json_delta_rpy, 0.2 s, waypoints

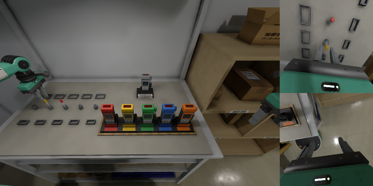R 403 -433 219, 0 -1 -100, 8 -100 1, 80. L 561 594 117, 0 0 -100, -100 -8 0, 24. Base. Camera 137 6 571, 74 5 -67, 7 -100 0

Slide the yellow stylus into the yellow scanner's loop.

{"right": {"position": {"x": 0.0, "y": 0.1, "z": 0.0}}, "left": {"position": {"x": -1.8, "y": 0.5, "z": -19.5}, "rotation": {"roll": -0.1, "pitch": 0.5, "yaw": 0.0}}, "base": {"forward": 0.0, "left": -0.1, "turn_left": 0.0}}
